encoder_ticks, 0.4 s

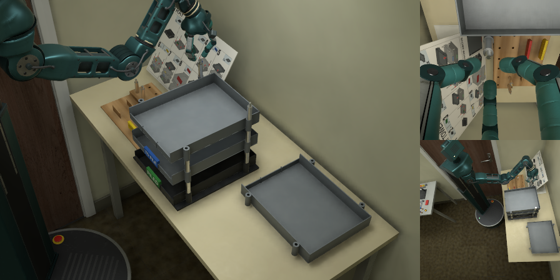R joints -45 57 83 -23 -105 -158, 502 365 327, 0 0 -100, -99 -17 1, 28, tips 0 -22 153, 19 11 152, -19 11 152. Torso joints 684. Base. Camera 695 -1142 1363, -7 73 -68, 100 10 0
1534,2694,2994,1791,857,255,28,0,-22,153,19,11,152,-19,11,152,684,0,0,2048

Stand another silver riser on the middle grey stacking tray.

1419,2655,3004,1715,850,328,28,0,-22,153,20,11,152,-19,11,152,684,0,0,2048
